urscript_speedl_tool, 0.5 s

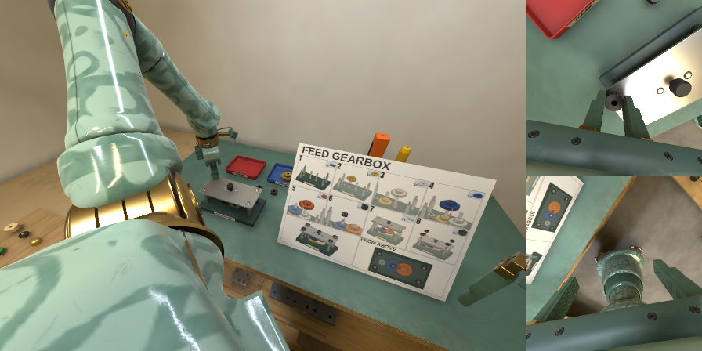R 294 274 41, 0 100 0, 47 0 -88, 110. L -172 419 532, -1 100 1, 33 1 -94, 25. Base. Head 62 39. Camera 523, 0 63 78, 100 0 0

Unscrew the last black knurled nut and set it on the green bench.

speedl(in_tool([0.000, 0.000, 0.000, 0.00, 0.00, 0.00]), a=5) # right
rq_move(0) # right
speedl(in_tool([-0.001, -0.002, -0.033, 0.00, 0.00, 0.06]), a=5) # left
rq_move(255) # left
set_base([0.000, 0.000, 0.000])
set_head([0.00, 0.00])
